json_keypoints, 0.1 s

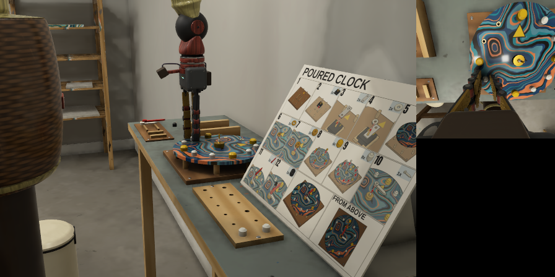R 531 61 67, 0 0 -100, -1 -100 0, 22. Base. Camera 200 -1029 369, 31 91 -27, 95 -32 -1
{"arm": {"points": [530.6, 60.4, 187.2, 531.3, 81.8, 67.3, 530.7, 39.8, 67.1]}, "base": [0.0, 0.0, 0.000]}

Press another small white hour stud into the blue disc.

{"arm": {"points": [530.3, 59.8, 186.5, 530.8, 81.5, 66.5, 530.3, 39.0, 66.4]}, "base": [0.0, 0.1, 0.000]}
